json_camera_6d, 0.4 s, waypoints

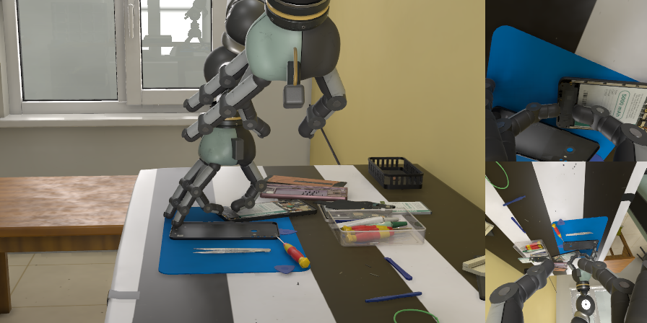R 46 -40 775, -3 68 74, -100 0 -4, 30, tips 0 -25 145, 23 101 131, 0 23 147, -23 101 131. L -25 84 1167, -1 97 23, 93 -8 36, 13, tips 0 16 128, 23 -91 138, 0 -14 131, -23 -91 137. Base. Camera 1051, 0 -97 -22
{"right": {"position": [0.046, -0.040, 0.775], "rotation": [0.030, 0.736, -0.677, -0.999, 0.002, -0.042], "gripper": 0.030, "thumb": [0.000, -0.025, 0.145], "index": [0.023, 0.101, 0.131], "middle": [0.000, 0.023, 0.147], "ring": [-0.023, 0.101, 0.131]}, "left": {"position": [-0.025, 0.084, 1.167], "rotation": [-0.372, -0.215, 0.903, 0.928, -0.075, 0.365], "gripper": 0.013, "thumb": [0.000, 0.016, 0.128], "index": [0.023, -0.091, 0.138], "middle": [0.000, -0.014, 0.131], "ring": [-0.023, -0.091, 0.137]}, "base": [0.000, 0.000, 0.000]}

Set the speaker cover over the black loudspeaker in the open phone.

{"right": {"position": [0.046, -0.040, 0.775], "rotation": [0.030, 0.736, -0.677, -0.999, 0.002, -0.042], "gripper": 0.030, "thumb": [0.000, -0.025, 0.145], "index": [0.023, 0.103, 0.128], "middle": [0.000, 0.022, 0.147], "ring": [-0.023, 0.103, 0.128]}, "left": {"position": [-0.025, 0.084, 1.168], "rotation": [-0.373, -0.215, 0.903, 0.928, -0.077, 0.365], "gripper": 0.015, "thumb": [0.000, 0.017, 0.128], "index": [0.023, -0.092, 0.137], "middle": [0.000, -0.015, 0.131], "ring": [-0.023, -0.091, 0.138]}, "base": [0.000, 0.000, 0.000]}
